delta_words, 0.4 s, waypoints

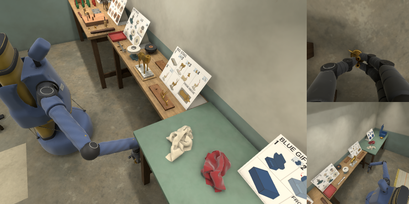R -132 1676 827, -6 99 8, -52 -10 85, 3, tips 0 -13 176, 15 13 178, -15 13 178. Base. Camera 1773, 2 72 69, 100 -2 0

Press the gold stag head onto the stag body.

R left 52 up 109 away 87 ccw 21 tipright 2 close 3t500529483i500474488m500476488
